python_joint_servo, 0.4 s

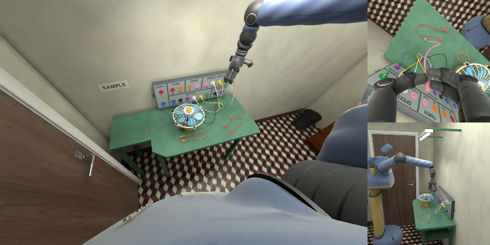R joints 122 55 -130 98 -72 15 2, 771 -486 361, 4 3 -100, -62 78 0, 0, tips 0 -13 159, 15 4 160, -15 12 161. Torso joints 867. Base. Head -12 53. Camera 130 -25 855, 59 -13 -80, -22 -98 0
arm.servo_j([2.133, 0.961, -2.267, 1.718, -1.256, 0.269, 0.027])
arm.gripper.move(0.000)
arm.move_thumb(0.000, -0.013, 0.159)
arm.move_index(0.015, 0.004, 0.160)
arm.move_middle(-0.015, 0.012, 0.161)
torso.move(0.867)
base.move(0.000, 0.000, 0.000)
head.move(-0.218, 0.918)

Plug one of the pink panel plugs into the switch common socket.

arm.servo_j([2.079, 0.920, -2.250, 1.681, -1.232, 0.256, 0.125])
arm.move_thumb(0.000, -0.006, 0.155)
arm.move_index(0.015, 0.000, 0.157)
arm.move_middle(-0.015, 0.004, 0.157)
base.move(0.000, 0.000, 0.001)
